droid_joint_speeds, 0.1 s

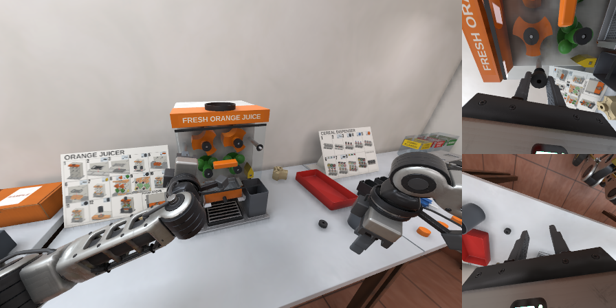R joints 27 77 -19 127 80 -98 -1, 352 -340 193, 15 0 -99, -65 75 -10, 42. L joints 57 23 -67 118 -25 -94 146, 541 90 330, 99 17 0, -4 22 -97, 31. Torso joints 392. Base. Camera 132 -8 538, 90 -8 -42, -9 -100 0

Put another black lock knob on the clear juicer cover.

[0.02, -0.02, -0.01, -0.02, -0.01, -0.02, -0.01, 0.62, 0.01, 0.02, 0.05, -0.13, 0.05, 0.15, 0.02, 0.81, 0.000, 0.000, 0.000, 0.00]
